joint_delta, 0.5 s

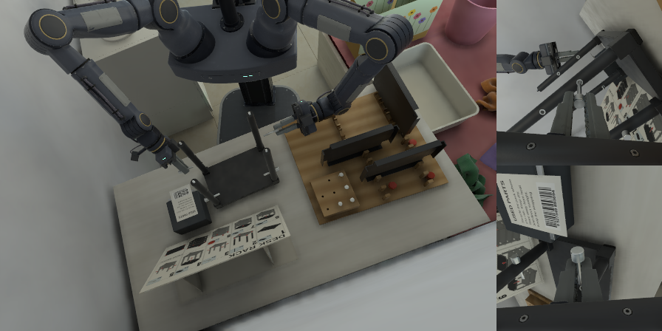R joints 25 48 20 109 -30 7 -107, 505 -150 115, 34 42 -84, -79 -36 -50, 5. L joints 47 68 -3 111 68 74 -143, 364 167 110, 42 -91 -2, 64 31 -70, 12. Torso joints 581. Base. Camera 853 252 1092, -34 -17 -93, -5 98 -17

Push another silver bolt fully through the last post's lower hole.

R476499481514502480513496 L491509510498509491499488
